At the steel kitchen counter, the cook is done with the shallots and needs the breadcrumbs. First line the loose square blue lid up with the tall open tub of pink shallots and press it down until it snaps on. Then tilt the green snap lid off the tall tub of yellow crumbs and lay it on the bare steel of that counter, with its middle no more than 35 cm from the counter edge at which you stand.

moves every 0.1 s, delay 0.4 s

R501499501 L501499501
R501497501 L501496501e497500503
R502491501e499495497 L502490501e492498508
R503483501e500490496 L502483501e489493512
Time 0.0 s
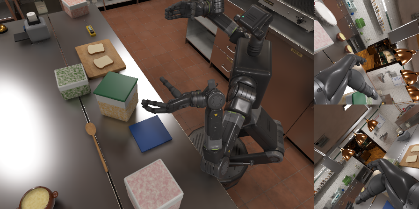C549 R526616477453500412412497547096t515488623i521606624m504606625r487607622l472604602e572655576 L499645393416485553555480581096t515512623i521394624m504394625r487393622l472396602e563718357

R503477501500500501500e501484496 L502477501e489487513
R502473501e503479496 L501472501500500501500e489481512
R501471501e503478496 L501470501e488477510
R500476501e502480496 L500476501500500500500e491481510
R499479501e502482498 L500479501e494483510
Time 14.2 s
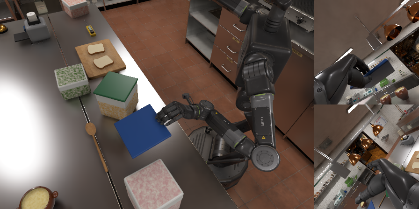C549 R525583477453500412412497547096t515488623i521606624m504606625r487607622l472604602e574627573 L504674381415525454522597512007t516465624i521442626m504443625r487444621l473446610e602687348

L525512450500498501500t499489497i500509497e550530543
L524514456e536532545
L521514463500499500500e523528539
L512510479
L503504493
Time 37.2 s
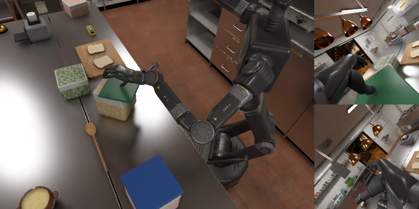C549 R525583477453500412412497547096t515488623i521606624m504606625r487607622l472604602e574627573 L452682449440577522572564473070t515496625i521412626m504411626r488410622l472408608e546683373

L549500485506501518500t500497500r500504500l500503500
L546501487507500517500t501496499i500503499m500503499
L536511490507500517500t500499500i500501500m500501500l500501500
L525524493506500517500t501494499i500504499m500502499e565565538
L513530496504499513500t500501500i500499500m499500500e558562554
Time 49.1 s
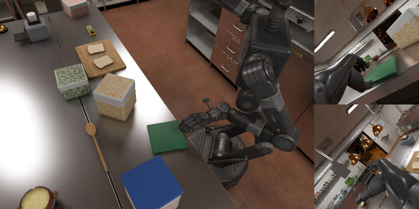C549 R526583477453500412412497547096t515488623i521606624m504606625r487607622l472604602e574627573 L536728409430562464555579527043t515482624i521424625m504424625r488424621l473422609e645709384

L500499501
hold
hold
hold
hold
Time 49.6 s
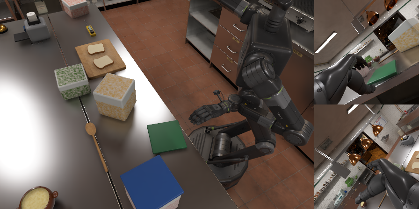C549 R526583478453500412412497547096t515488623i521606624m504606625r487607622l472604602e574627573 L549721415430561464555579527066t515494624i521413625m504412625r488413621l472412609e655702387

L499500502
hold
hold
hold
hold
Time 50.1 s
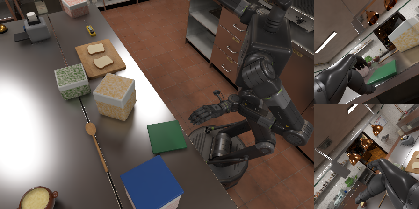C549 R526583478453500412412497547096t515488623i521606624m504606625r487607622l472604602e574627573 L549721415430561464555579527066t515494624i521413625m504412625r488413621l472410609e655702387

hold
hold
hold
hold
hold
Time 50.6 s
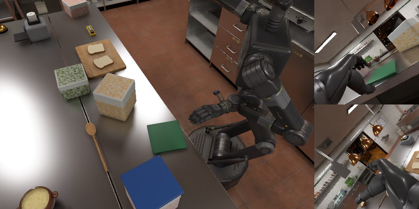C549 R526583477453500412412497547096t515488623i521606624m504606625r487607622l472604602e574627573 L549721416430562464555579527066t515494624i521413625m504412625r488413621l472410609e655703387

hold
hold
hold
hold
hold
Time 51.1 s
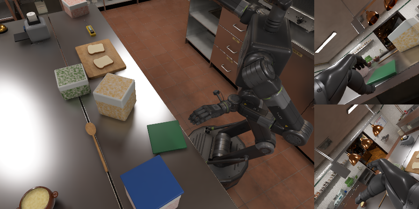C549 R526583477453500412412497547096t515488623i521606624m504606625r487607622l472604602e574627573 L549721416430561464555579527066t515494624i521413625m504412625r488413621l472410609e655703387

done
